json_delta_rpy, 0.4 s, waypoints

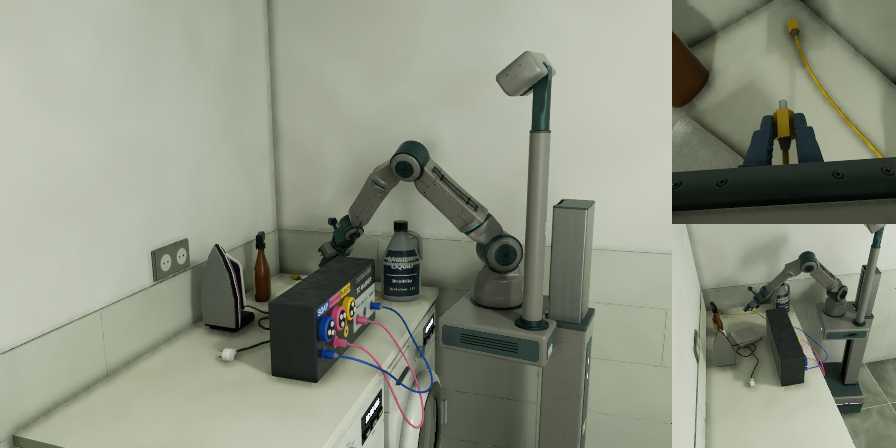R 682 -11 116, 64 -26 -73, -39 -92 -1, 20. Base. Camera -423 1759 698, 50 -84 -20, -86 -51 -2

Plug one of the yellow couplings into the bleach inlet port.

{"arm": {"position": {"x": 0.6, "y": -0.8, "z": -0.1}, "rotation": {"roll": -0.3, "pitch": -0.2, "yaw": 0.1}, "grip": 0.00}, "base": {"forward": -13.0, "left": 0.0, "turn_left": -0.1}}
